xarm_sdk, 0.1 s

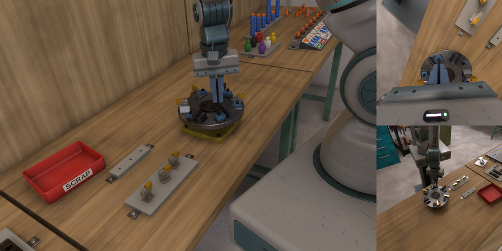R 455 -56 138, -1 -2 -100, 67 74 -2, 4. Base. Camera -51 444 525, 66 -51 -55, -66 -75 -10
arm.set_servo_cartesian([455.2, -56.4, 138.5, -179.1, 0.4, 138.1])
arm.set_gripper_position(35)
base.move(0.0, 0.0, 0.0)

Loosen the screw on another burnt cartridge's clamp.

arm.set_servo_cartesian([455.3, -51.5, 138.4, -179.8, -0.5, 169.1])
arm.set_gripper_position(0)
